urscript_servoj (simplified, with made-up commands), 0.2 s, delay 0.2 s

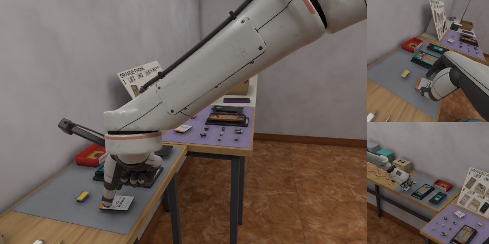R joints -26 14 111 -71 49 121, 674 169 46, 36 22 -90, 54 -84 0, 23, tips 21 35 177, 21 98 178, 9 61 105, -14 57 94, -30 56 85. Torso joints 357. Camera 199 419 409, 63 -69 -35, -75 -66 -5
servoj([-0.4572, 0.2476, 1.9415, -1.2358, 0.8476, 2.1044])
rq_move(211)
set_thumb([0.021, 0.035, 0.177])
set_index([0.021, 0.098, 0.178])
set_middle([0.009, 0.061, 0.105])
set_ring([-0.014, 0.057, 0.094])
set_little([-0.030, 0.056, 0.085])
set_torso([0.357])

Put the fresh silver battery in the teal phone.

servoj([-0.4587, 0.2635, 1.9519, -1.2566, 0.8328, 2.1433])
set_middle([0.009, 0.062, 0.105])
set_ring([-0.014, 0.057, 0.093])
